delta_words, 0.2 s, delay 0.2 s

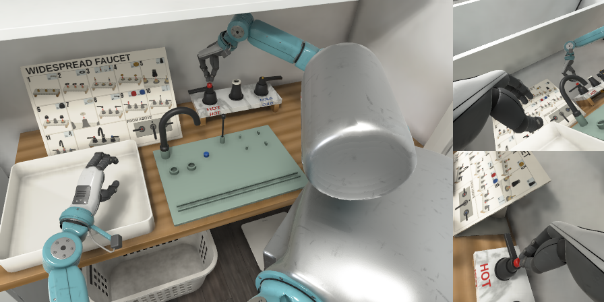R -48 549 945, 0 100 0, -86 0 51, 0, tips 14 40 124, 21 49 125, 4 51 125. L -265 561 508, 15 52 84, 8 84 -53, 40, tips 15 -19 124, 21 -75 125, 4 -74 125. Base. Camera 709, 1 69 73, 100 -2 0

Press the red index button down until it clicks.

R down 8t501503499i501502500m500501500 L right 0 open 1t500501500i500500500m500500500 B500500500
